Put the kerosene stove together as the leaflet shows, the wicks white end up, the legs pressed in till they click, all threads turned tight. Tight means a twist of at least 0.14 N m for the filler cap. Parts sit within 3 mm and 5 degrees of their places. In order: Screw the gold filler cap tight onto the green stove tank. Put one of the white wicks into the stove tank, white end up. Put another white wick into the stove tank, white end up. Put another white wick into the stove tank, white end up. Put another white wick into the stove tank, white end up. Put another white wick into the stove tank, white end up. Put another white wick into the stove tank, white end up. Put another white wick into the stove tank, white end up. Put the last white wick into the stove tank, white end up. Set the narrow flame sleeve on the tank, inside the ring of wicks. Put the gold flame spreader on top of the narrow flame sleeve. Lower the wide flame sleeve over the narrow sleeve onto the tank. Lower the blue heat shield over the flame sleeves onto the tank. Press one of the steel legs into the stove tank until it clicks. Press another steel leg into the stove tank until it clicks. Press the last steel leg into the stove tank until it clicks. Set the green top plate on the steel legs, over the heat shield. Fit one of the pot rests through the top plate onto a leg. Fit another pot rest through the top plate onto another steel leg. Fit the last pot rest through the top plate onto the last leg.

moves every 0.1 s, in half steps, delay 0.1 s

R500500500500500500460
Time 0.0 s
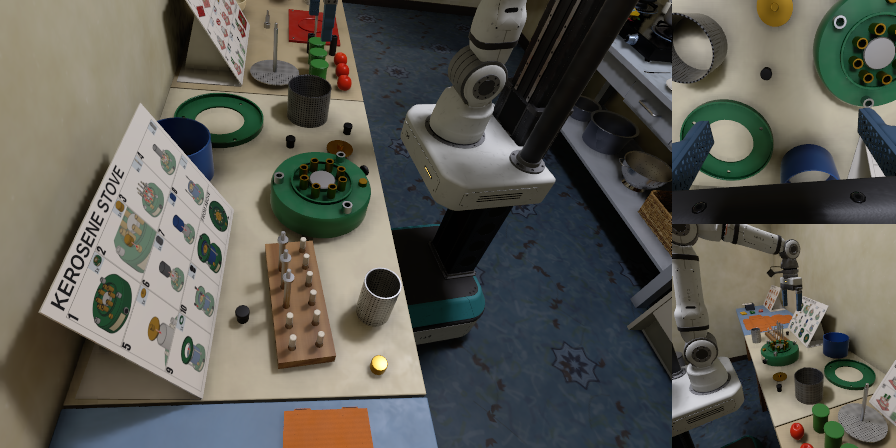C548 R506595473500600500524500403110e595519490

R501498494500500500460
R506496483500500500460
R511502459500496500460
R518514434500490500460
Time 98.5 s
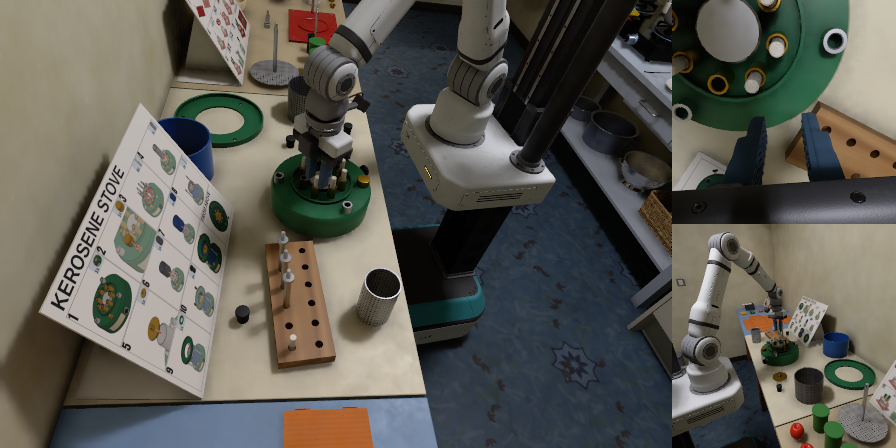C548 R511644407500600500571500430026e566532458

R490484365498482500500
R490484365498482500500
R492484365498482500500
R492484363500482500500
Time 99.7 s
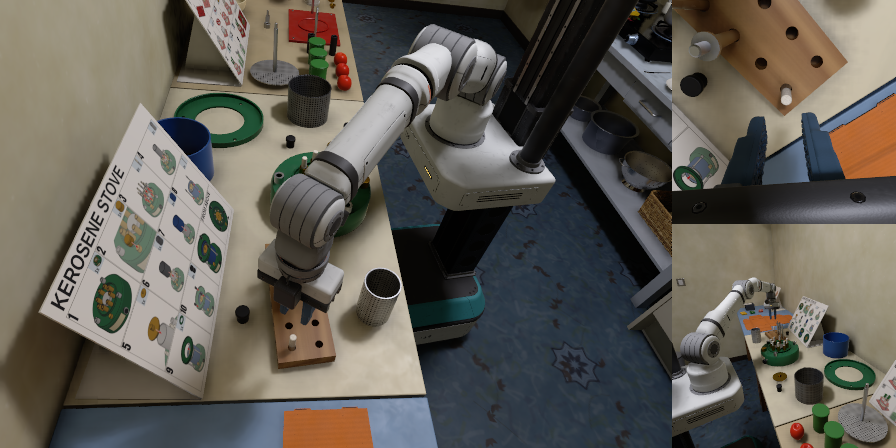C548 R506649335501600500589499455026e554580413

R500532500
R498512500
hold
R500500500
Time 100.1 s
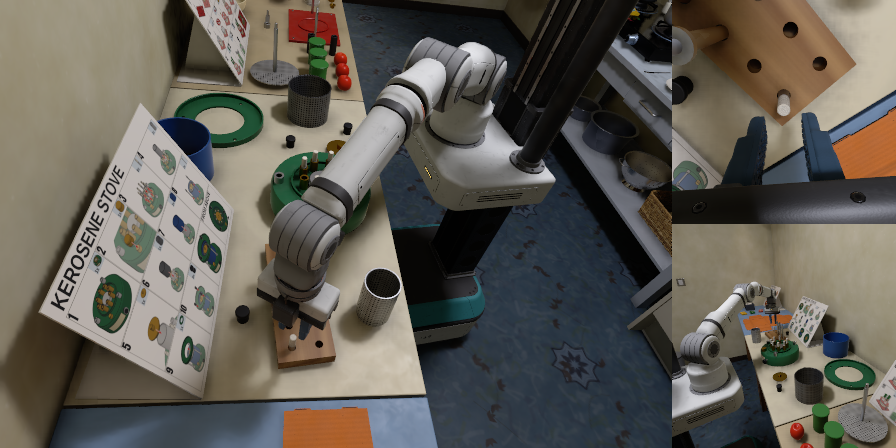C548 R506657334501600500589499455026e554583412

hold
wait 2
R500512502
R500526502
R502542502
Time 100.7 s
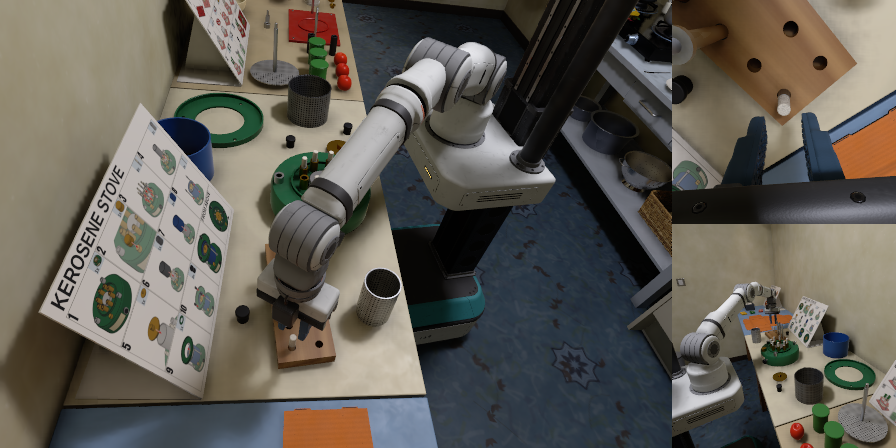C548 R506658334500600500589499455026e554583412

R502548500
R502542500
R500528500500498500500
R500512500
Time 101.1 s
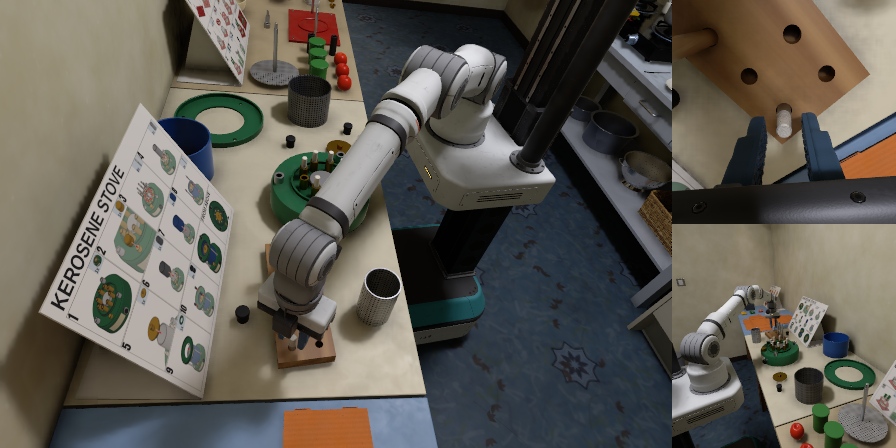C548 R506667334501600500589499455026e553586411

R500504500
hold
R500500500500500500474
hold
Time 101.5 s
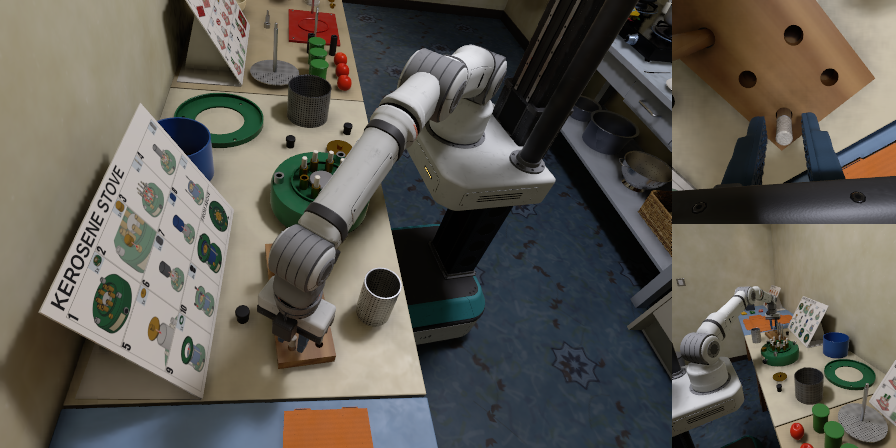C548 R506668334501600500590499456026e553587411

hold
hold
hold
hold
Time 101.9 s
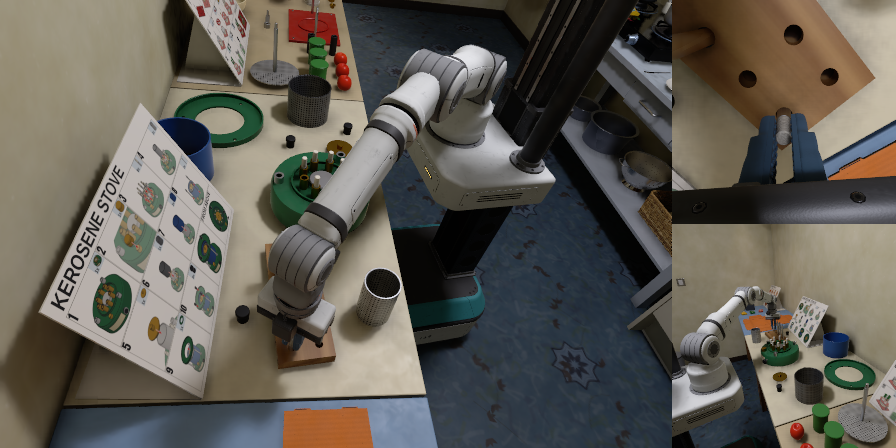C548 R506669334501600500590499456010e553587411

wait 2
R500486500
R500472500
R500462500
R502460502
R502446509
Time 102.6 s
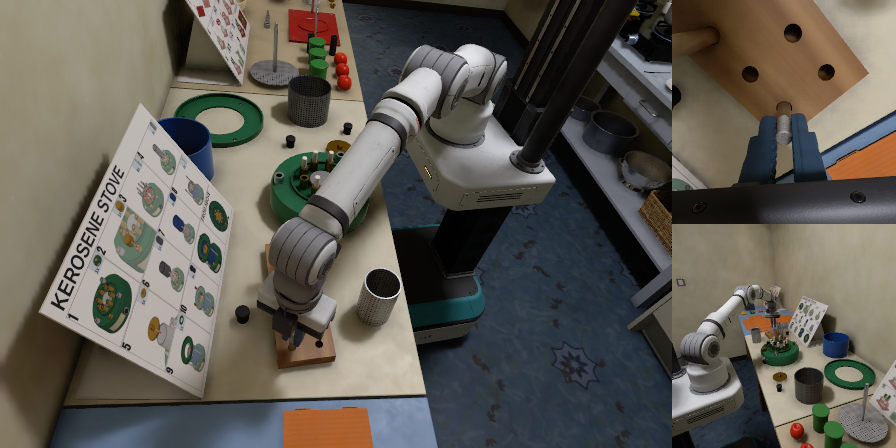C548 R506664334501600500590499456011e553585412

R508432522
R514424548500494500500
R522430570500488500500
R523446576502486498500
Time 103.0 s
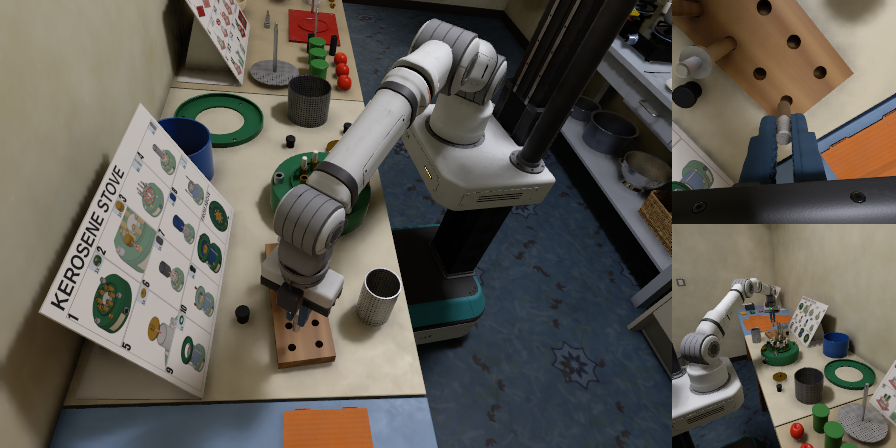C548 R508650341500600499591499458010e557567420

R522466568502486498500
R517484553502488498500
R513488546500490500500
R514486558500486500500
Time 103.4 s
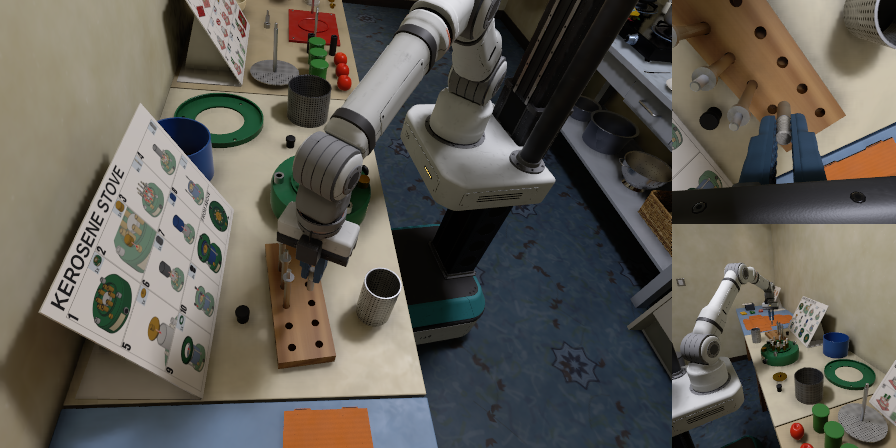C548 R512644353501600500594499466010e560556427

R518482579500482500500
R517474606500478500500
R513470623502474500500
R502470633502472500500
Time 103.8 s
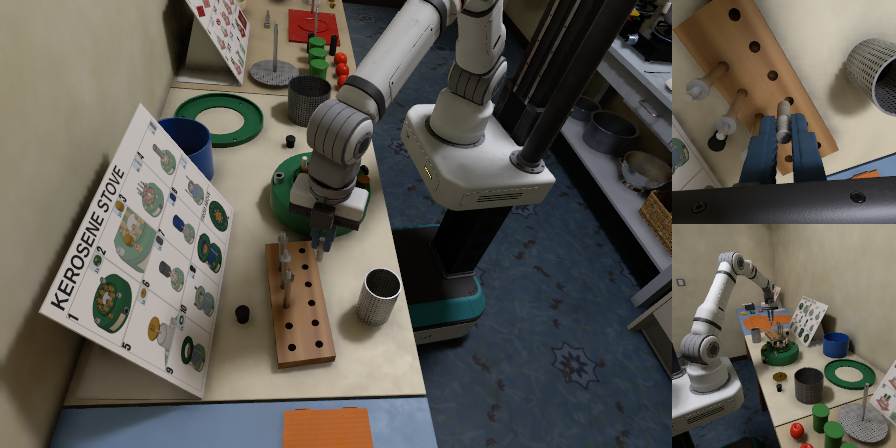C548 R515640369501600499597499478010e564544438

R495470632502472500500
R486472616500476498500
R482478596502478498500
R482484574502484500500
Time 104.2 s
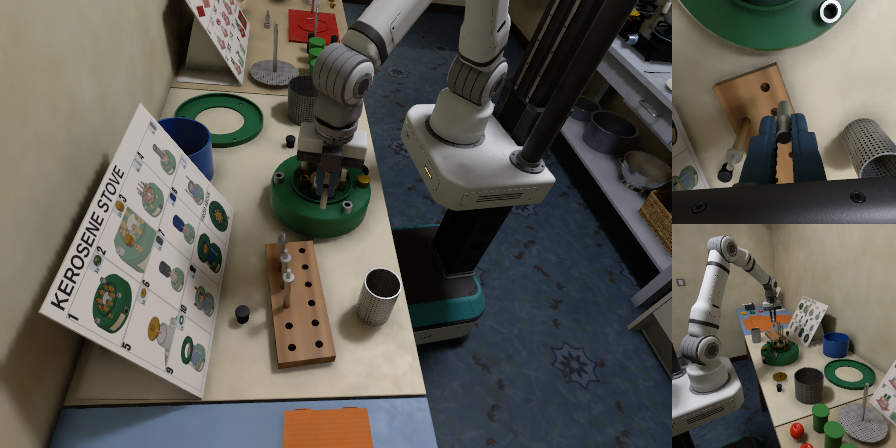C548 R514634395501600499600499497010e569532455

R484488556502488500500
R483488550500490500500
R481492553500488500500
R475504568500486500500
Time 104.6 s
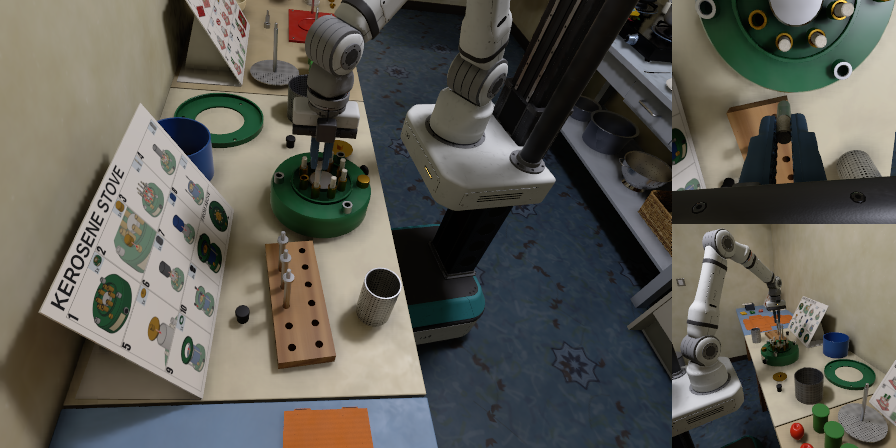C548 R510631409501600499600499508010e571528465

R473520580502484500500
R476540566
R485552542
R494546519
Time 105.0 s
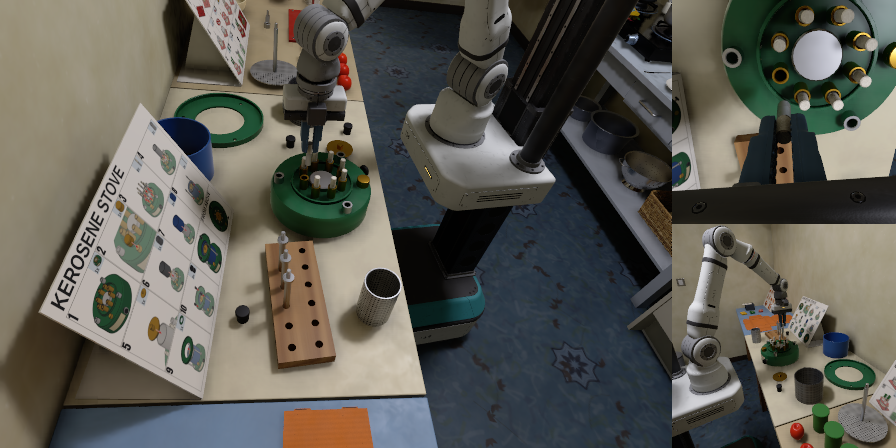C548 R506635422501600500599499516010e569528468

R498532508
R500514502
hold
hold
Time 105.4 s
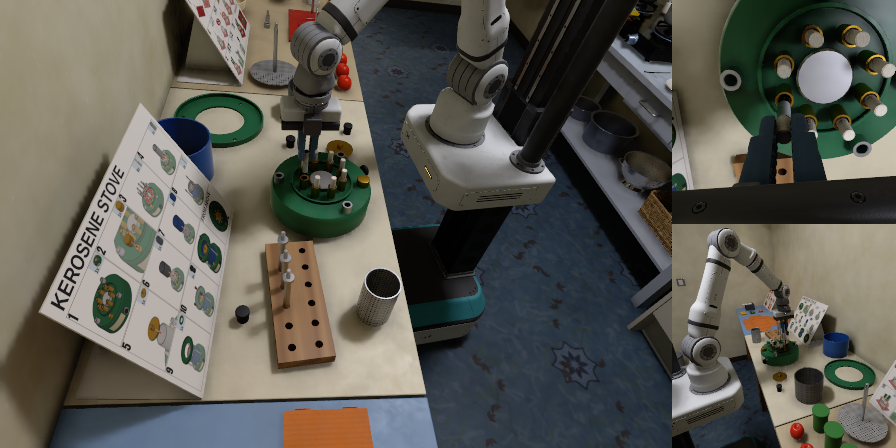C548 R505643425501600500599499516010e566529467

hold
R500508498
R500516498
R502520498
R502516498
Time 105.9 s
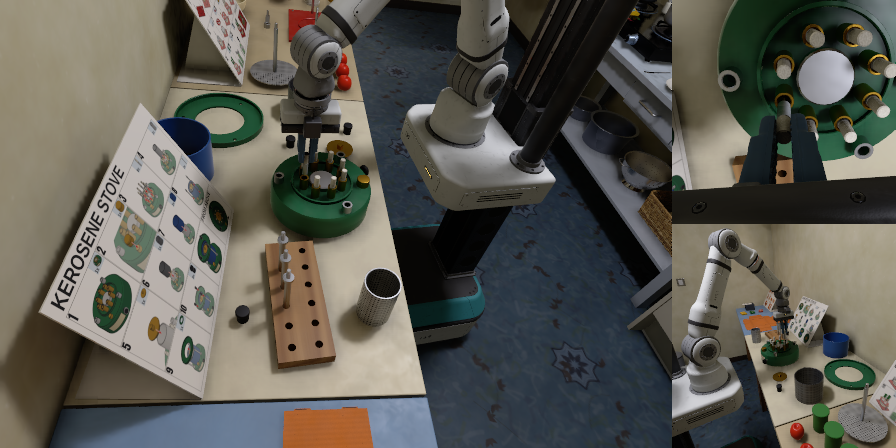C548 R505644425501600500599499516010e565530466

R502516500
R500520500
R500526500
R500532500
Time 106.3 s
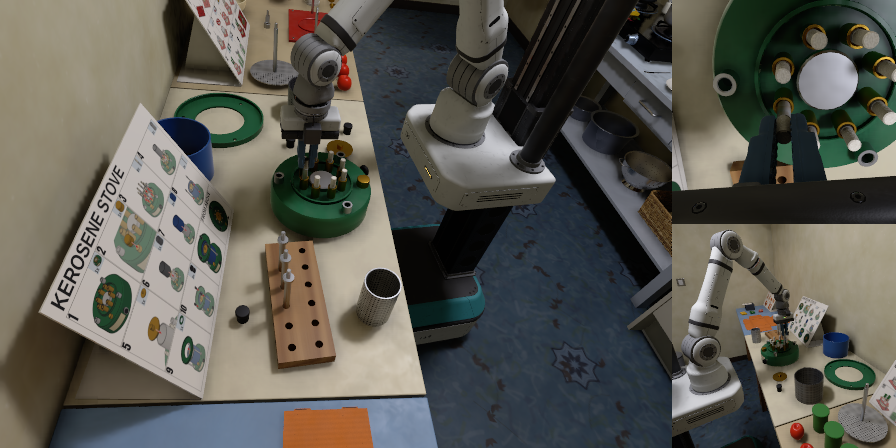C548 R505648425501600500599499516010e564531465

R500528500
R500522500
hold
hold
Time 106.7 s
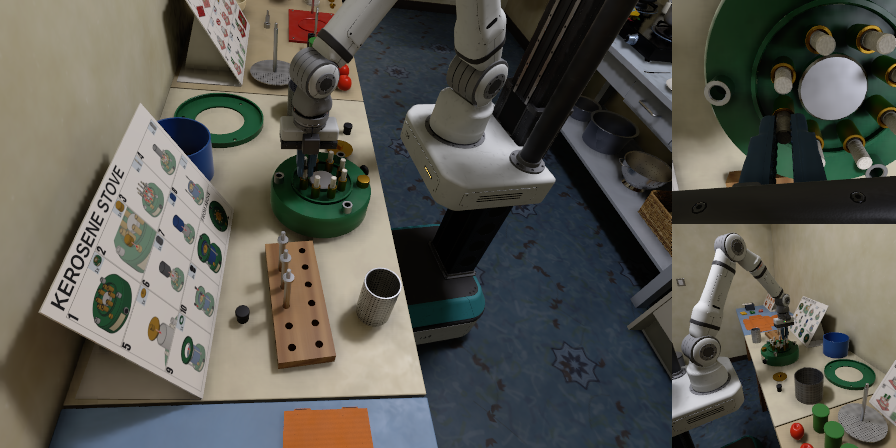C548 R505654425501600500599499516010e561533463

R500502500
hold
R500502500500500500512
hold
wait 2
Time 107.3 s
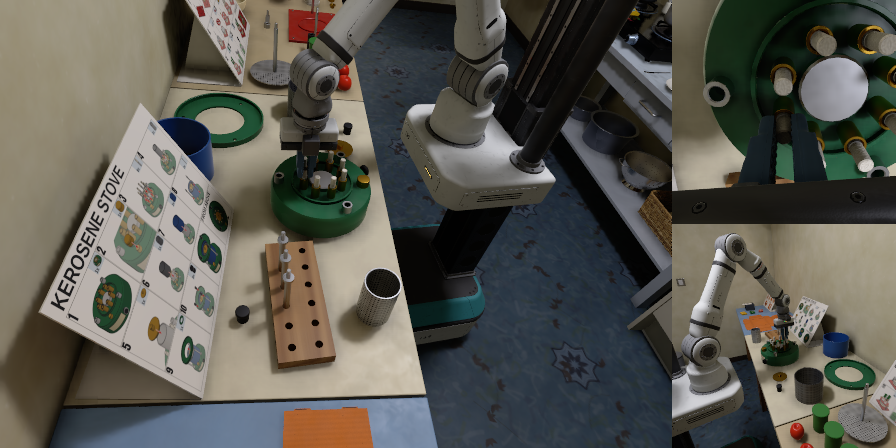C548 R505654425501600500599499516020e561533463

hold
hold
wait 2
R500486500
R500474500
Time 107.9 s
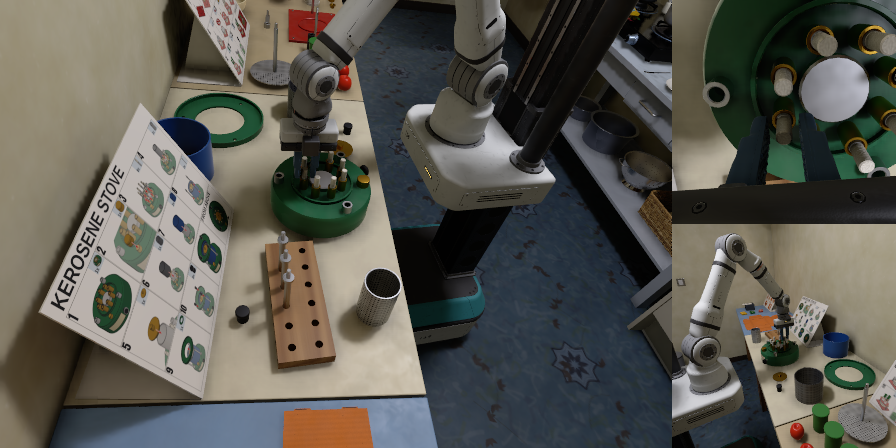C548 R505654425501600500599499516022e561533463

R500466500
R503464497500500500540
R510458482498500500540
R520452463500500500540
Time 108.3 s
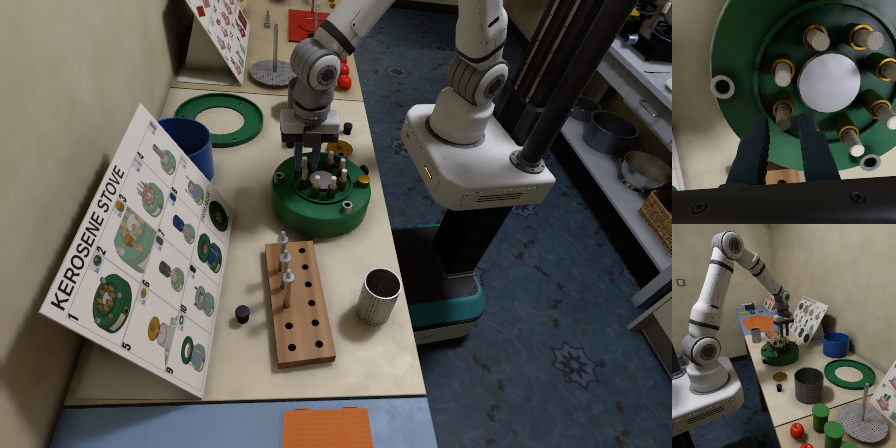C548 R505647424501600500599499516022e565530465

R536460434500510500540
R552474407500520500540
R564488389500526500540
R568496383500528500540
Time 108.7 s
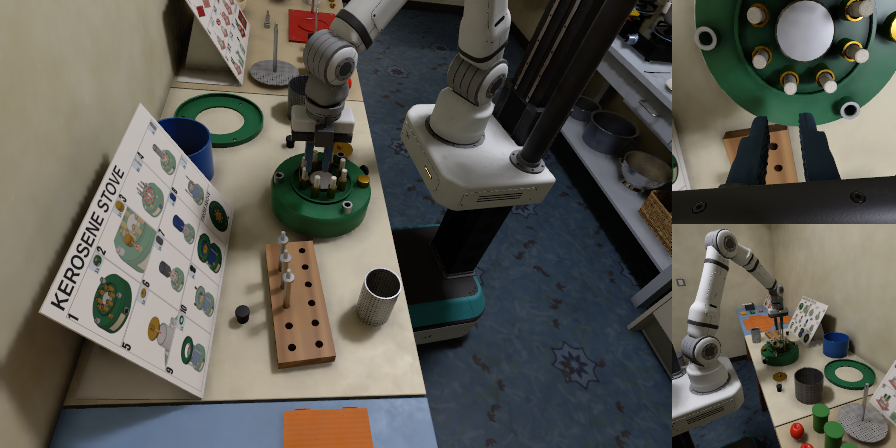C548 R514640409500600500600500507024e571530460

R568500383498530498540
R568500383498530498540
R568502383498528500540
R567504385498528500533
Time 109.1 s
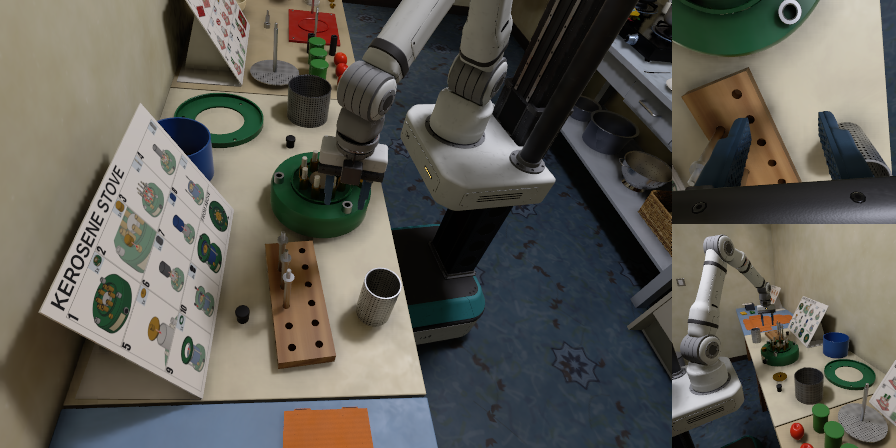C548 R526639388501600500599499488055e573533451

R564510393498526500500
R555518403498524500500
R542528425498516500500
R530536447
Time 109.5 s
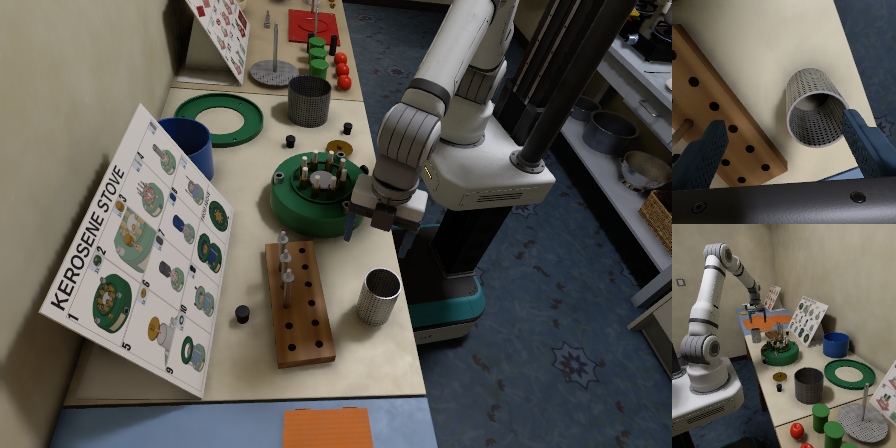C548 R539641366500600500595500470088e576539439

R516534473
R506526489
R502514498
hold
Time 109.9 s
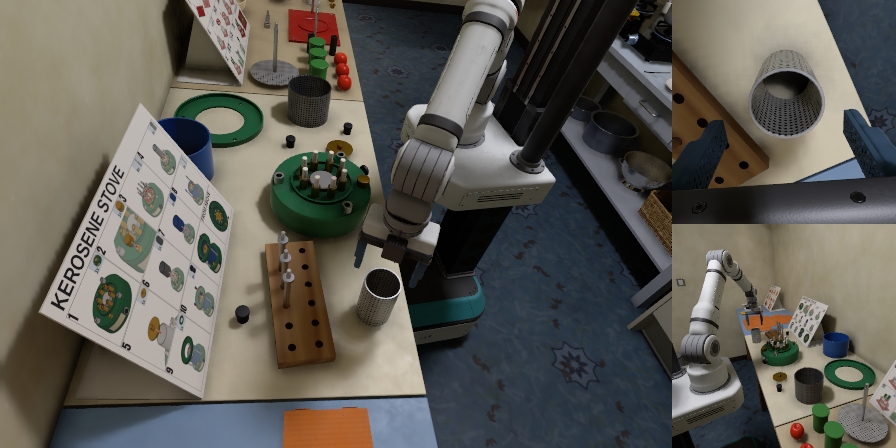C548 R543648359500600500594499467088e576544432

R500500500
hold
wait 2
R502508500
R502518502502500500500
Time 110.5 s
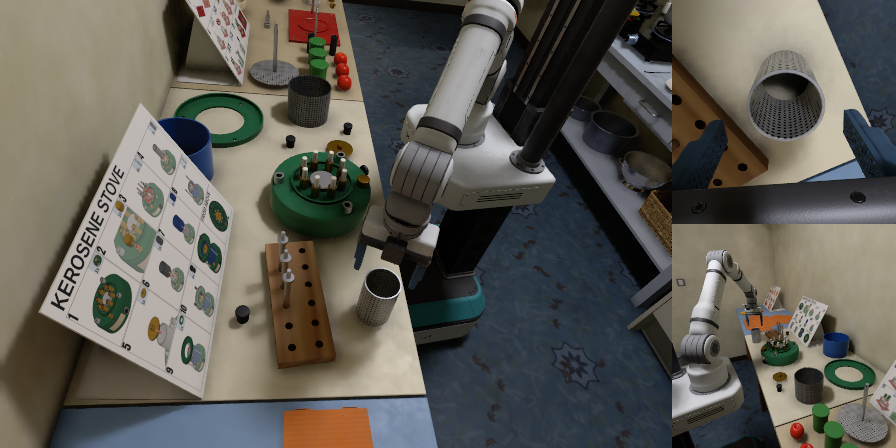C548 R543649359501600499594499467088e576544432

R503532503
R503540503
R503542503
R502540500
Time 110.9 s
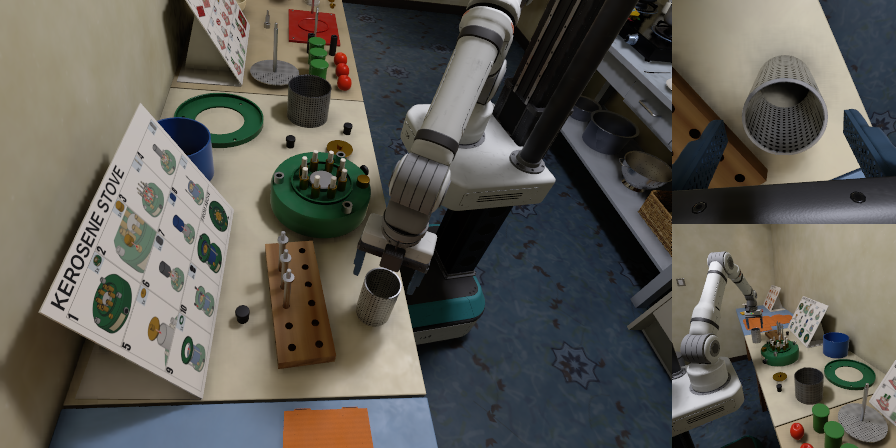C548 R544655359500600500594500467088e575546429

R500530500
R500520500
hold
R500502500
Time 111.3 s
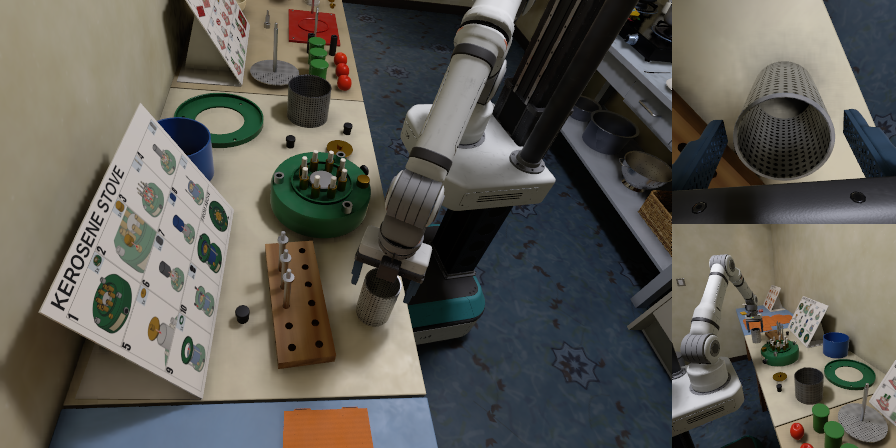C548 R544661359500600500594500467088e574548427

hold
R500500500500500500460
R500500500500500500460
R500500500500500500460
R500498500500500500460
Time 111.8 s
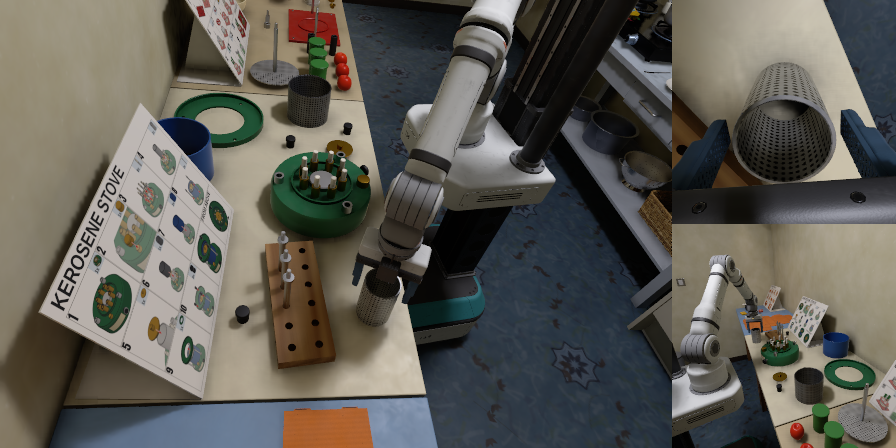C548 R544661359500600500594500467079e574548427

R500498500500500500460
R500500500500500500490
R500500500500500500490
R502500500500500500490
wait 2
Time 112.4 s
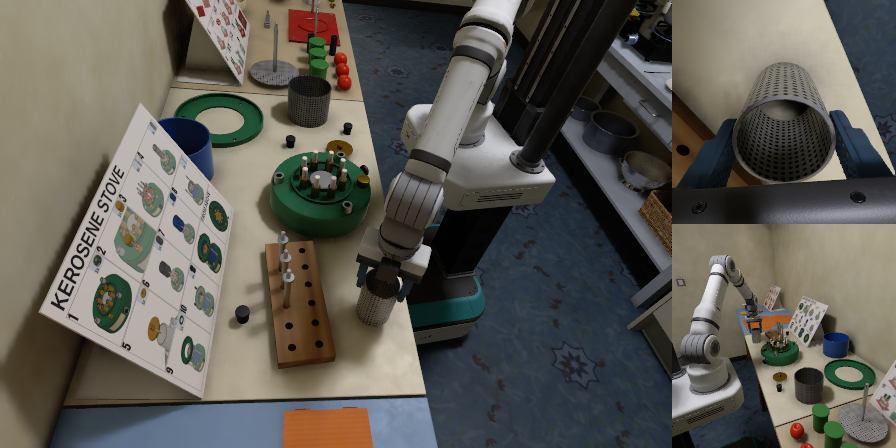C548 R544661359500600500594500467067e574548427

hold
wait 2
R500490500
R498478500
R497460505
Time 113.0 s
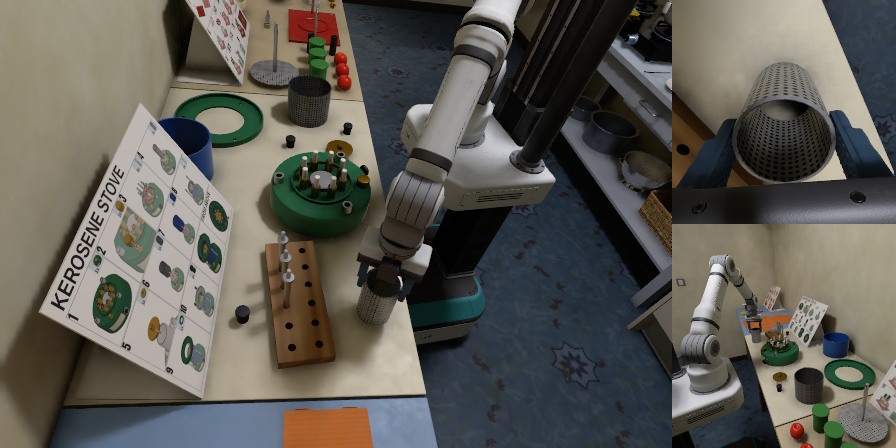C548 R544660359500600500594500467067e574548427

R495444515
R484424536
R475416560
R463424586
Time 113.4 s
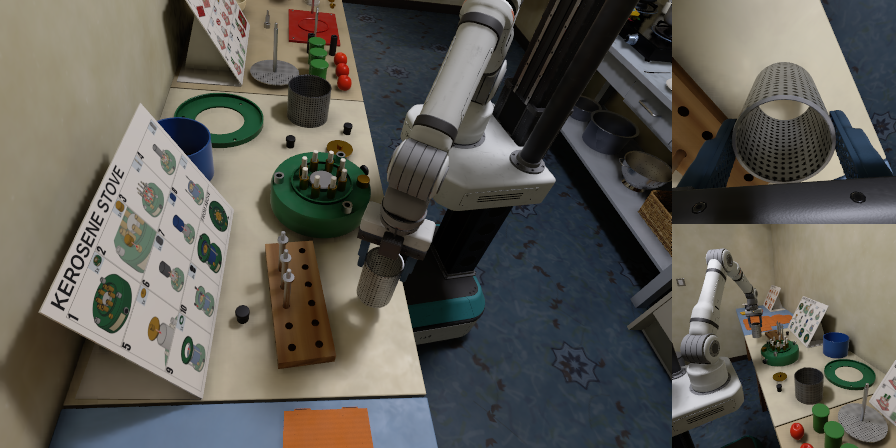C548 R541645366500600500595500467067e576540437

R458438602
R456448611
R455454615
R453456615
